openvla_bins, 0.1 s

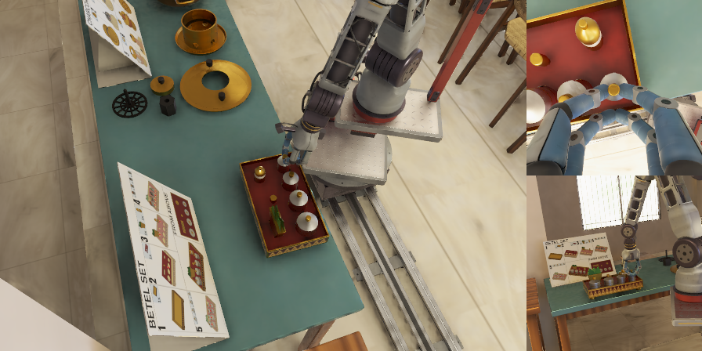R 85 -54 1232, -28 54 80, -9 -84 54, 9, tips 18 -12 146, 18 12 146, -18 6 144, -18 -4 143. Base. Camera 1105, 3 -54 -84

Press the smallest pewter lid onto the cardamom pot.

128 129 130 128 128 128 0 128 128 128 128 128 128 128 128 128 128 128 128 128 128 128
